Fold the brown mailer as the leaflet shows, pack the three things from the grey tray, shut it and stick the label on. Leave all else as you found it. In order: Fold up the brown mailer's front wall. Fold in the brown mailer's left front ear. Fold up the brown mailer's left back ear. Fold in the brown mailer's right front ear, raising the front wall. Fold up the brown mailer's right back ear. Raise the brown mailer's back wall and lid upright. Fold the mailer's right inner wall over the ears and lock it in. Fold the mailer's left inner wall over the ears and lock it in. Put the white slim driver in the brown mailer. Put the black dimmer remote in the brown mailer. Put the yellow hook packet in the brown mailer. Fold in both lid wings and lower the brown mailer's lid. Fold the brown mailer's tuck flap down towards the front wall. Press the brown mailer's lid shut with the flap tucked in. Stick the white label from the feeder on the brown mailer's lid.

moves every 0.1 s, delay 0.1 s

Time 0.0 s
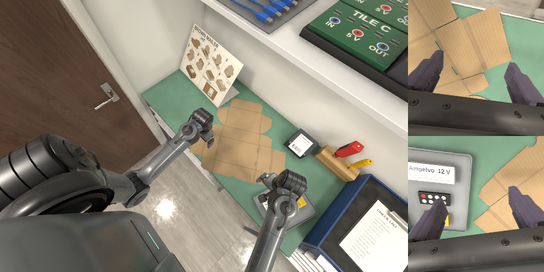C567 R572687269500600500434500575094e530644190 L501694332500600500434500575094e440646266

hold
R500497500 L500497500
R500490500e500491500 L500490500e500491500
R500482500e500482500 L500482500e500482500
R500477501e500478500 L501477500e500478500
R500477500e500479500 L500477500e500479500
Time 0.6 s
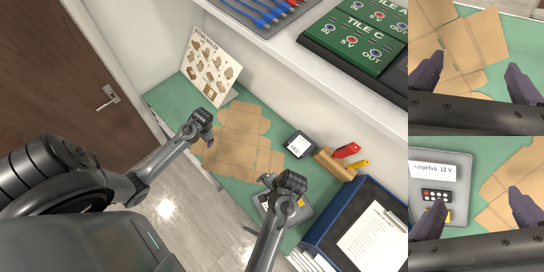C567 R572686269500600500434500575094e530645190 L501693332500600500434500575094e439647266

R500479500e500480500 L500479500e500480500
R500485500e500480500 L500485500e500480500
R500493500e500487500 L500493500e500487500
hold
hold
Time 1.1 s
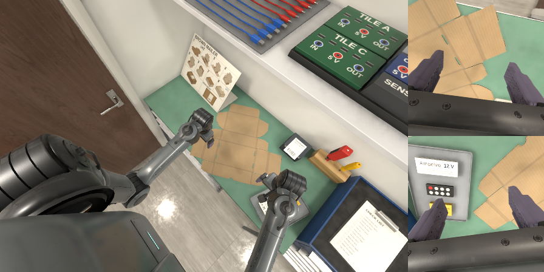C567 R572688269500600500434500575094e530644190 L501694332500600500434500575094e439646266

hold
hold
hold
B503497506
B509493518
B515488531
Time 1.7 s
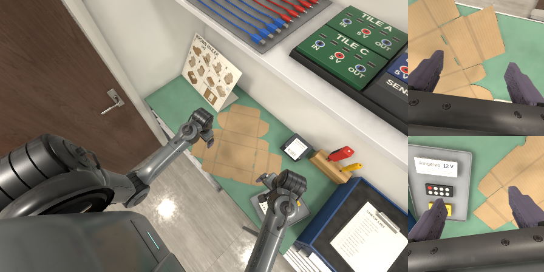C567 R572688269500600500434500575094e529644190 L501694332500600500434500575094e439646266

B521483543
B527478554
B532475562
B535474568
B536473572
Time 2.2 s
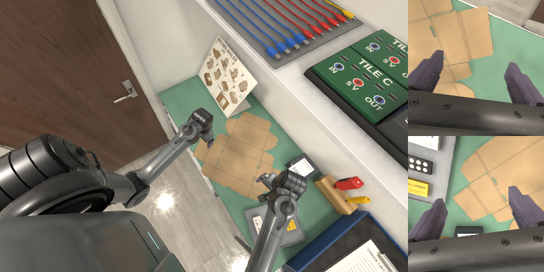C567 R572688269500600500434500575094e530644190 L501694332500600500434500575094e440646266

B537472573
B536473571
B534474567
B530477561
B526480552
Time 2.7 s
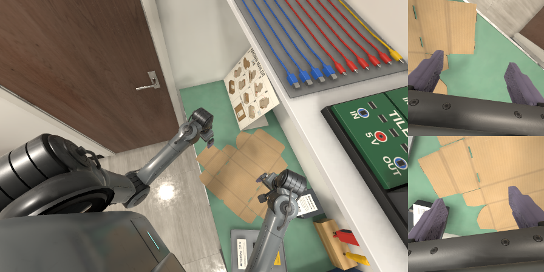C567 R572687269500600500434500575094e530644190 L501694332500600500434500575094e440646266

B520484541
B514489529
B508494516
hold
hold
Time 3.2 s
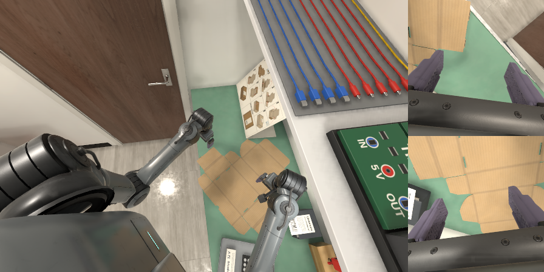C567 R572687269500600500434500575094e529644190 L501694332500600500434500575094e439646266

hold
hold
hold
R493523501 L506509475501514500496
R486546503 L513518449502529500492
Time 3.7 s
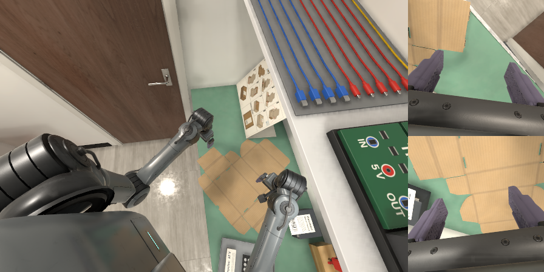C567 R572689269500600501434500575094e529644190 L502695331500600501436500577094e439646266

R483554500500501500500 L514523436501534500500
R484553503 L517521436501534500491
R486552504500501500500 L518521435502534500500
R488552503 L517521434502534499496
R492552502 L516521436501533499500
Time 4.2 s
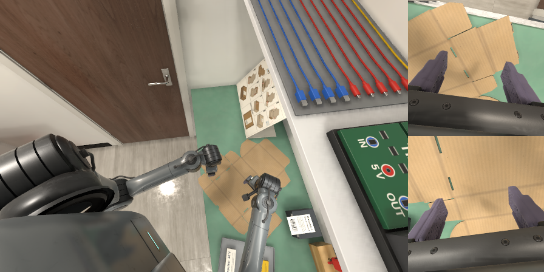C567 R564718271500600499435500576094e528644190 L511706296501600504495496600079e427645261

R496550500 L516521439501534500496
R499534500 L515521445501534500500
R499516500 L513520453501533500496
R498509497 L510520462501534500500
R497508495 L508522471501532500500
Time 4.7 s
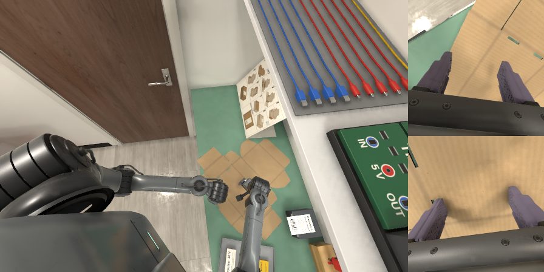C567 R562736271500600500435500576093e530642196 L518718266504600506556493583071e427645273

R497509494 L506534484500522500500
L504544496500510500500
L502534501
L501517501499501499500
L500506500
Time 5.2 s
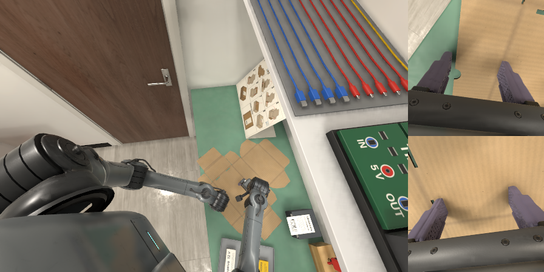C567 R562736271500600500435500576093e529642196 L521735260506600505576492564071e438645279

hold
hold
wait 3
L498500499
L498500498
hold
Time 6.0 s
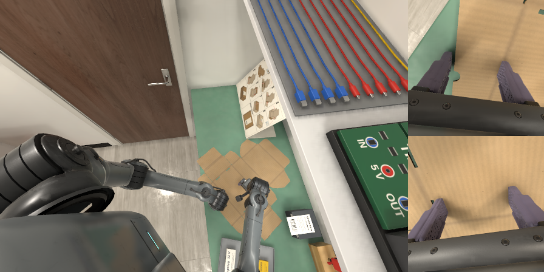C567 R562736271500600500435500576093e529642196 L521736261506600505576492564071e438645279

hold
hold
L500501501
L501502503
L503502504
L505501505
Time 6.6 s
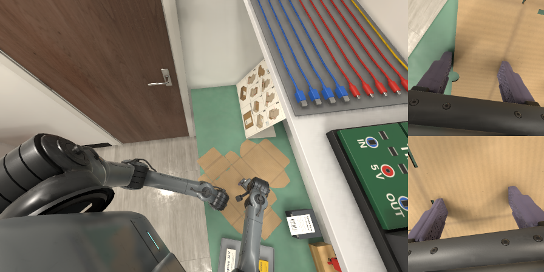C567 R562736271501600501435500576093e529642196 L522736261506600505576493564072e438645279

L505498505
L503494504
L504488504
L506482505
L508479506
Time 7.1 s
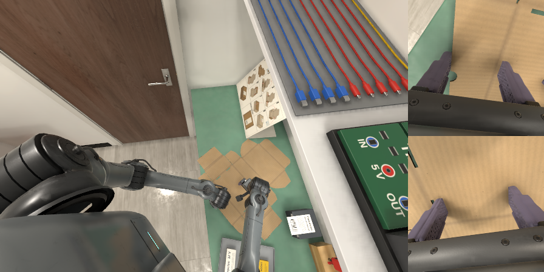C567 R562736271501600501435500576093e529642196 L522733262505600504577493564072e438645278

L508480506
L499495497
L485513486
L485521488
L493521495
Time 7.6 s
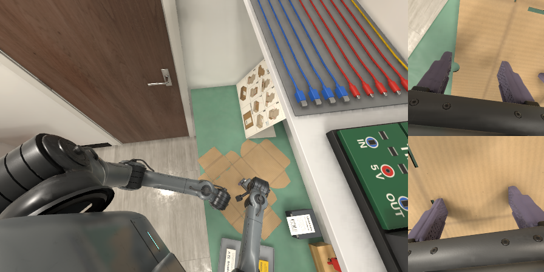C567 R562736271501600501435500576093e529642196 L522730261506600505576492564071e436645278

L499515499
L502507501
L505502503
L506499505
L505493505
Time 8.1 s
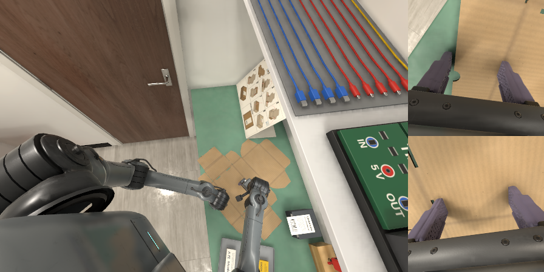C567 R562736271501600501435500576093e529642196 L522736261506600505576493564071e438645279

L503487503500500500492
L504480504498500498500
L506476505496500495480
L509476508495500492500
L508480508495501491469
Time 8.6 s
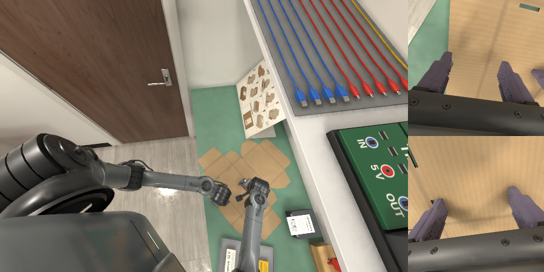C567 R562736271501600501435500576093e529642196 L525726264511599500576492564064e435645277

L510484509495501488500
L514488511495502485486e485498503
L515496513497502485500
L516503514500502486496
L516509514504501488500
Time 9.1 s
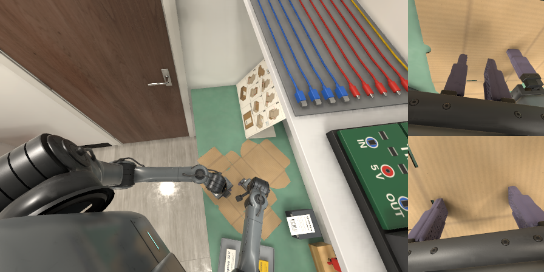C567 R562736271501600501435500576093e529642196 L533720270534594492575478563024e428644279

L516512514507500489500
L512513512507500491500
L508513510506500494500
L504510506504500496500
hold
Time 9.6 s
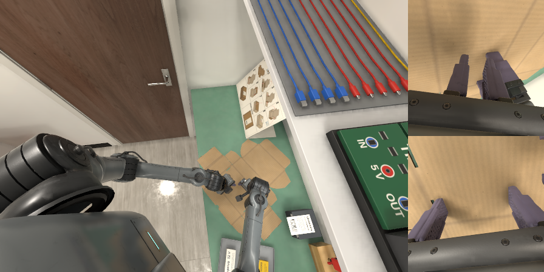C567 R562736271501600501435500576093e529642196 L540726277549587501570460559024e430643285

L494494496497500504500
L485485491493499508500
L473477489497498510500
L462475489502498510494
L462479493505497509500
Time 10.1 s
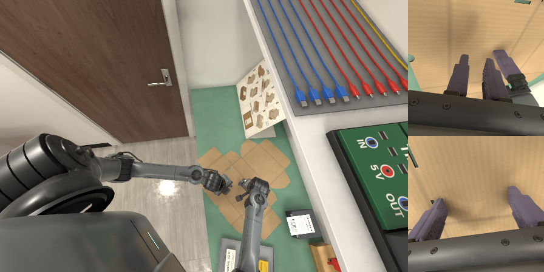C567 R562736271501600501435500576093e529642196 L532719274540592499573469561024e426643284

L464486498507496509485
L466492501510496508500
L465497504511496507500
L463503508509497505500
L463510509507498502491
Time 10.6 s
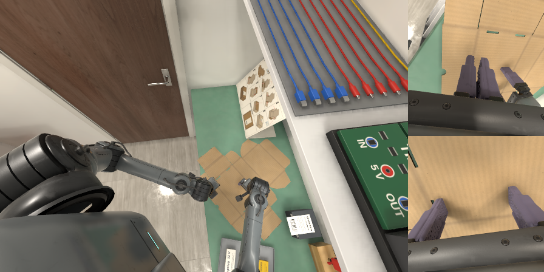C567 R562736271501600501435500576093e529642196 L515713275527595515573469562008e416638293

L470522508504499500500
L480533507503500498500
L492542505502500498500
L502542505502500498500
L504526501
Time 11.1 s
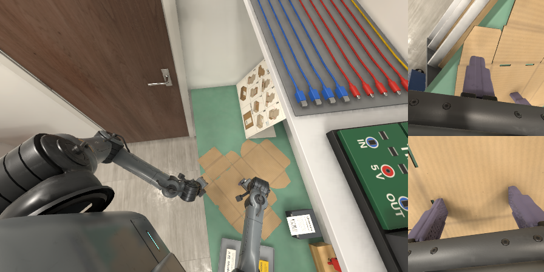C567 R562736271501600501435500576093e529642196 L502730280528593524571463560000e415634301

L500508499
hold
hold
L500493492498501502520
L501486485496501505540
L502486483495501506540
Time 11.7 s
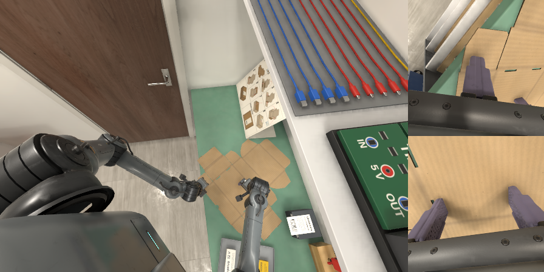C567 R562736271501600501435500576093e529642196 L503733279528593523572464560000e417636299

L506490483494501506540
L518498479492500509540
L530506474491500512540
L535512471492500510540
L532516472494500507500
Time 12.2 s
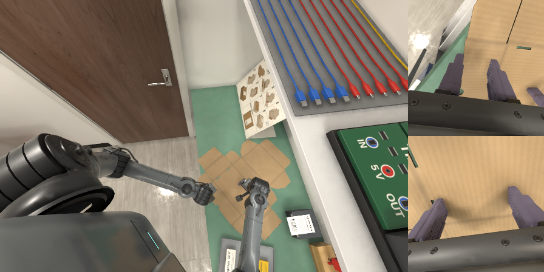C567 R562736271501600501435500576093e529642196 L511730269513599511576484562045e423642286

L519514483497500504500
L507510495
L499506501
hold
hold
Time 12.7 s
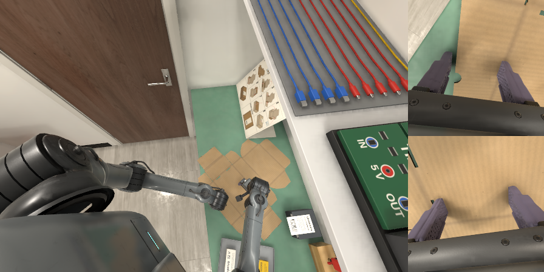C567 R562736271501600501435500576093e529642196 L521736261506600505577492563070e437645277

L501501501
L503502502
L505502504
L507502506
L505501505
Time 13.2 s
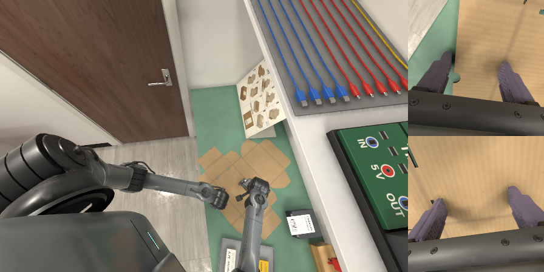C567 R562736271501600501435500576093e529642196 L522736262505600504577493563071e438645276

L503499503
L504495504
L504490504
L505485504
L506482505
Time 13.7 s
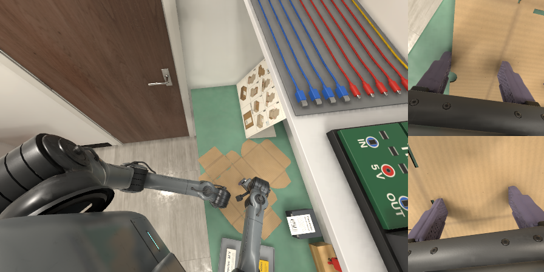C567 R562736271501600501435500576094e529642196 L522734263505600504577494563072e438645276

L509480507
L510481507
L508487505
hold
hold
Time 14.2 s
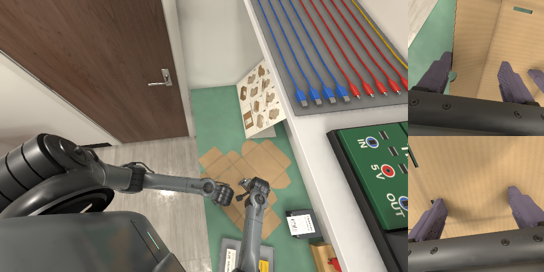C567 R562736271501600501436500576094e529642196 L525726265505600505577493563071e437646275

L503499501
L504498501
L506495504500500499500
L507494505
L495506496500500498500
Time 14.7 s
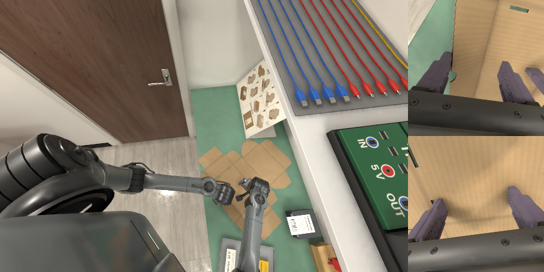C567 R562736271501600501436500576094e529642196 L526724266505600504578494562072e437646275

L483520486
L484527487501500499500
L491526493
L496515498
L498505498
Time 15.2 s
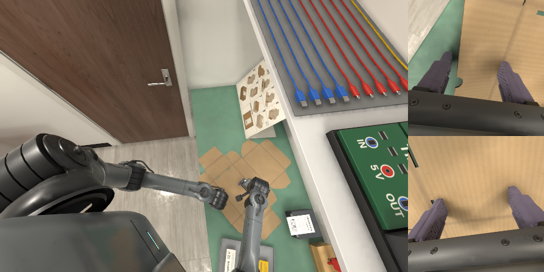C567 R562736271501600501436500576094e529642196 L520735262506600505578492562070e436645277

hold
hold
L503500502
L507499505
L506494505
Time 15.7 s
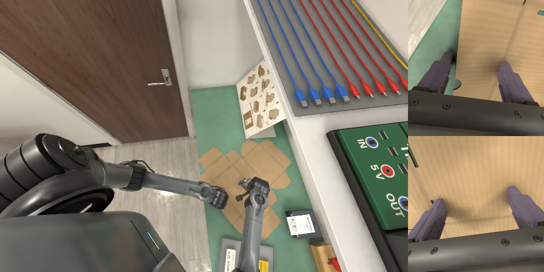C567 R562736271501600501436500576094e529642196 L522735263506600505578492562070e437645277

L503489502499500500494
L504482503497500498500
L505477503496501496481
L507477505495501494500
L512479510494501491485
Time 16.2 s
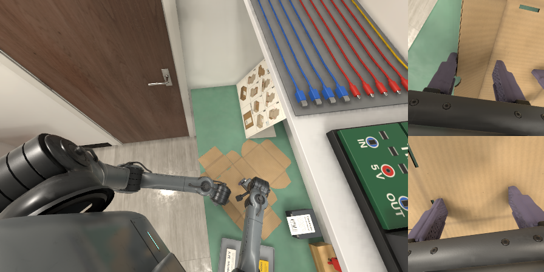C567 R562736271501600501436500576094e529642196 L524727264510599500578492562052e434645276

L513483511494501487500
L516488514495501485488e488499498
L517495515497502485500e492499504
L518502515500502485496e494498512
L518508516504501487500
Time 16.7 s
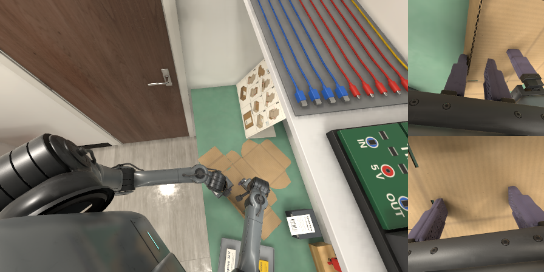C567 R562736271501600501436500576094e529642196 L532720270531595491577481561028e428645273

L517513515507501489500
L513515513508500491500
L509514511506500493500
L505511508504500496500
hold
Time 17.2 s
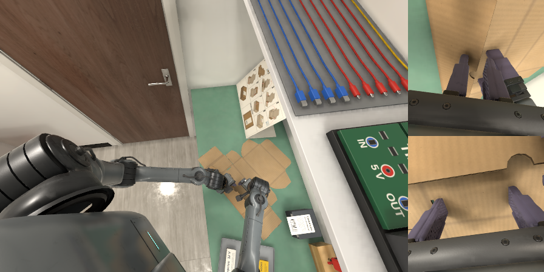C567 R562736271501600501436500576094e529642196 L540725277549587498572461557025e429644280

L496500502498499503500
L487490497495499507500
L474481494498499509500
L463476492503498510494
L461479494506497509500
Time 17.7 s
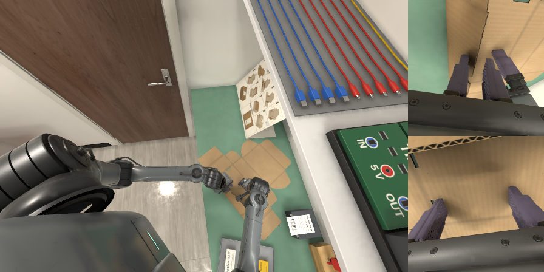C567 R562736271501600501436500576094e529642196 L533719276540592497574469559024e426644279

L464485498508496508485
L466491502510496508500
L465496505511496507489
L463503508509497504500
L462511509507498502495
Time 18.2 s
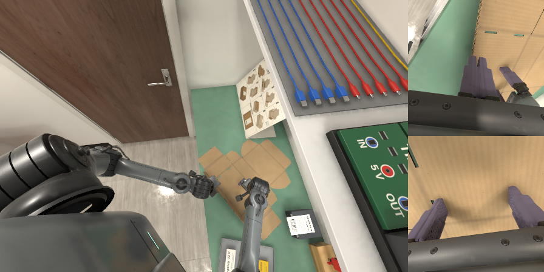C567 R562736271501600501436500576094e529642196 L513713277527595516574469559003e414639289

L469522509505499500500
L480533508503500498500
L493542506502500498500
L503543503501500498500
L504526501
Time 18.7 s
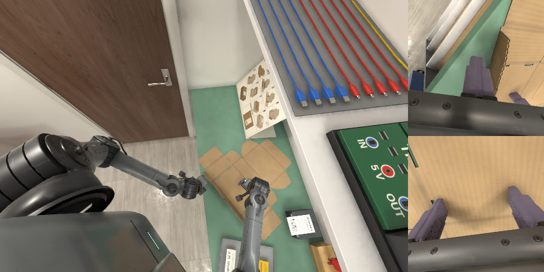C567 R562736271501600501436500576094e529642196 L502728282528593523573464558000e412635297

L500508499
hold
hold
hold
L501500514499501499500
L504500529497501498500
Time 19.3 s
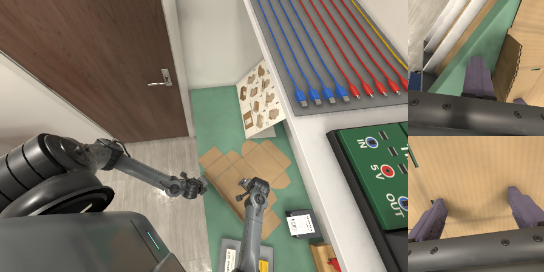C567 R562736271501600501435500576094e529642196 L504734283530593523573463558000e415637295

L510500531495502496500
L516500523494503496500
L523499516493503498500
L528500510492502501500
L531501500491500506500
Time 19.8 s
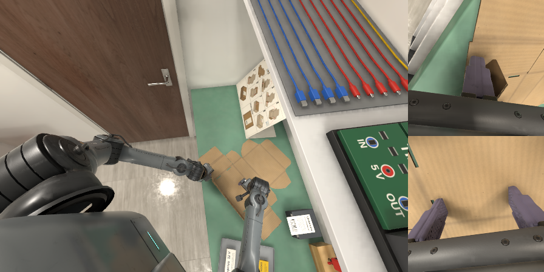C567 R562736271501600501435500576094e529642196 L513734296534593512574465558000e416635299

L532501490491500511500
L528501482492500514500
L520501478493499515500
L512501472495499514500
L505501470497500513500
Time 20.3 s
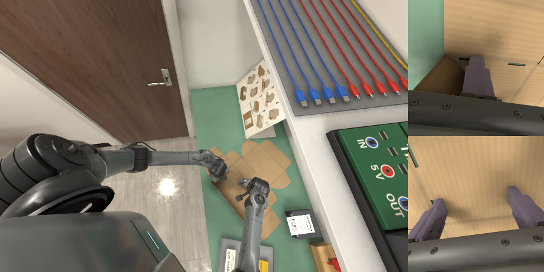C567 R562736271501600501435500576094e529642196 L526735291515599499578489562000e439641293

L499502474501500510500
L496501481504500506500
L494501486
L497500493500498501500
L508495513500485501500
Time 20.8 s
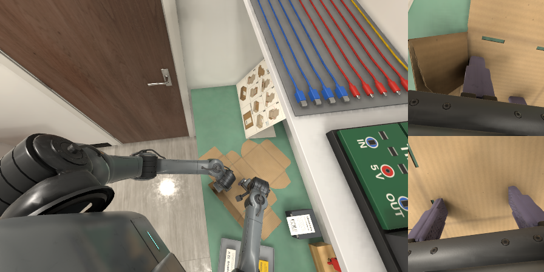C567 R562736271501600501435500576094e529642196 L526735279500600500578500563000e447643286

L519490531500472500510
L521490538500466500508
L516493536500464500525
L511495530500465500500
L507497526500467500540
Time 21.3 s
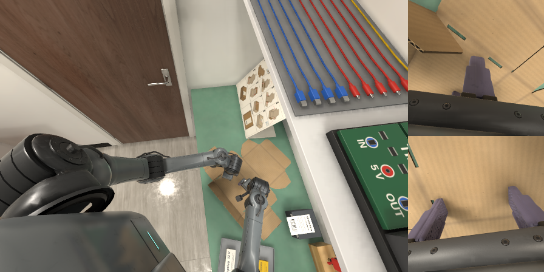C567 R562736271501600501435500576094e529642196 L536731296500600500532500595000e454643283

L505498524500468500539
L504499523500469500540
L505500523500469500540
L505502524499468500540
L508508527497466498527
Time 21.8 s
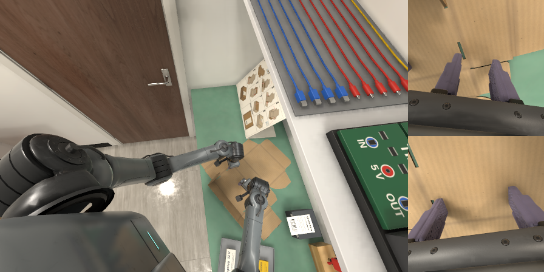C567 R562736271501600501435500576094e529642196 L539730310500600499471501596050e460642282

L509514529495468497500
L506513517496481498500
L502510503499494499500
L498507497
hold
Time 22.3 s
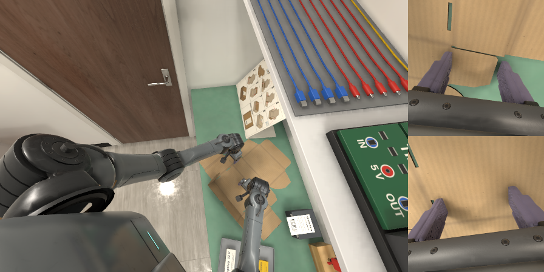C567 R562736271501600501435500576094e529642196 L543736319505600494438508578070e470637285

L499501500500500500500
hold
hold
L501501496
L502502494
L503502493
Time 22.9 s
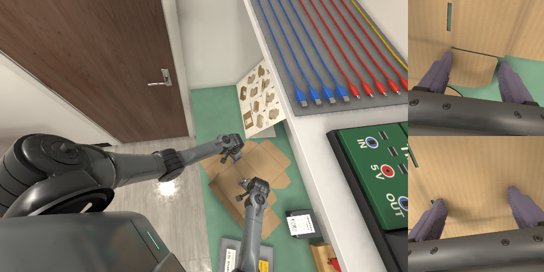C567 R562736271501600501435500576094e529642196 L543736319505600494438507578070e471637285

L503502492
L503501493
L502499494
L502494494
L502490493
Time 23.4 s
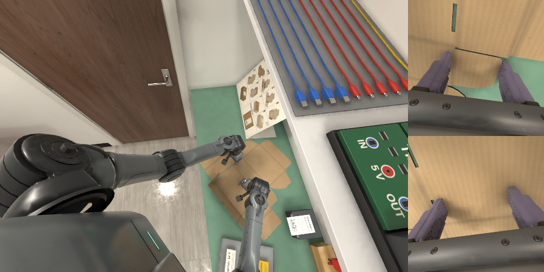C567 R562736271501600500435500576094e529642195 L544736318504600495437506578071e471637284

L503487492
L505484490
L507482488
L507485488
L498499498
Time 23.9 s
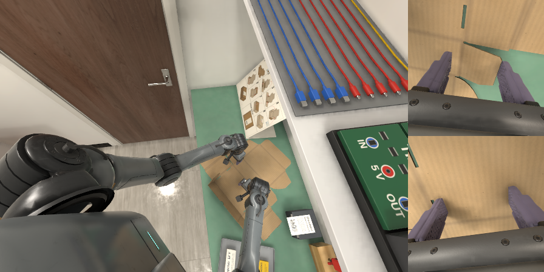C567 R562736271501600501435500576094e529642195 L545727316504600495437506578071e468639281

L489514509
L489523510499500499500
L495523504
L500516497
L504505493500500500490
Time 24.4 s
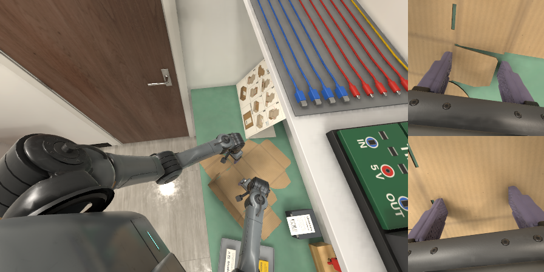C567 R562736271501600501435500576094e529642196 L543734319505600494438508578070e469638284

L504489493
L503476493500500500475
L507472488
L513474482500500500466
L520485472
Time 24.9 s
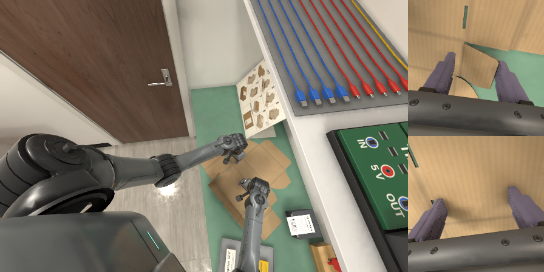C567 R562736271501600501435500576094e529642195 L545726316505600494437507577054e468640280

L522498469499500500489
L520510473498500499500
L516518478497500498500
L511521483497500498500
L507521489497500498500
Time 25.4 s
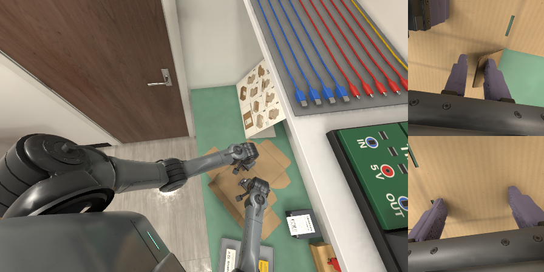C567 R562736271501600501435500576094e529642196 L556727302506599492437510577028e475637277

L504518493498500498500
L501514496499500499497
L499508498
R497504493499500501493 L498503499
R500482490499497501500 L497493500501501500500
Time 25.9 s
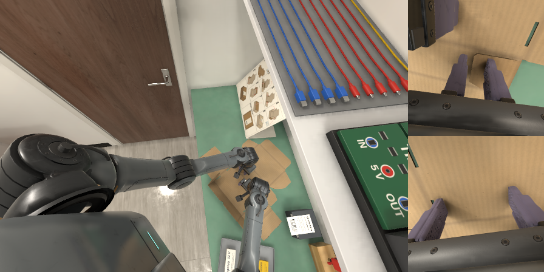C567 R562737271501600501435500576094e529642196 L559734299508599489437513577025e481634278

R502458487500493500479 L495482503503500502505
R502454486502484497500 L491476509503500502500
R498466481501475496484 L487474516502500502523
R492475474501469495500 L483471514502500501500
R490479470502466493483 L483469506504500500540
